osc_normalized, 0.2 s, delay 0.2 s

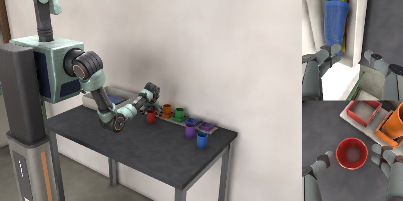R 594 -164 55, 40 34 -85, 64 -77 0, 75, tips 0 -47 146, 12 45 147, -12 45 147. L 468 250 167, 50 -5 -86, -87 0 -50, 46, tips 0 32 145, 12 -31 146, -12 -31 147. Base. Camera -750 -1200 844, 73 56 -38, 61 -79 -1

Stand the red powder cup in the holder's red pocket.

[0.000, 0.000, 0.000, 0.000, 0.000, 0.000, 0.04, 0.000, 0.015, 0.000, 0.000, -0.020, 0.000, 0.000, -0.020, 0.000, 0.000, 0.000, 0.000, 0.000, 0.000, 0.000, 0.28, 0.000, 0.000, 0.000, 0.000, 0.000, 0.000, 0.000, 0.000, 0.000, 0.000, 0.000, 0.000]
